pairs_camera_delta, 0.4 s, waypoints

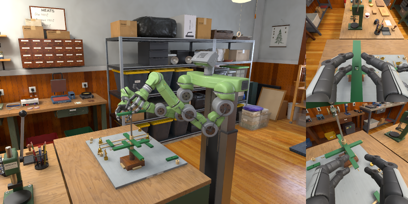R -209 112 1465, 1 74 -67, -100 0 -1, 36, tips 19 -26 146, 18 26 147, -18 27 147, -18 -27 146. L -138 45 1269, -62 77 -16, -48 -22 85, 17, tips 18 17 147, 18 -16 147, -18 -19 147, -18 18 147. Base. Camera 749, 0 -97 -25

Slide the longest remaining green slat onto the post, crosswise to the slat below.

R: position x=+2 y=-1 z=+0 rotation rx=+0.0 ry=+0.0 rz=+0.6 grip=-1 thumb thumb_x=+0 thumb_y=+0 thumb_z=+0 index index_x=+0 index_y=+0 index_z=+0 middle middle_x=+0 middle_y=+0 middle_z=+0 ring ring_x=+0 ring_y=+0 ring_z=+0 | L: position x=-3 y=+14 z=-2 rotation rx=-0.2 ry=-1.4 rz=-0.9 grip=+1 thumb thumb_x=+0 thumb_y=+0 thumb_z=+0 index index_x=+0 index_y=+0 index_z=+0 middle middle_x=+0 middle_y=+16 middle_z=-5 ring ring_x=+0 ring_y=-16 ring_z=-6 | base forward=+0 left=+0 turn_left=+0.0
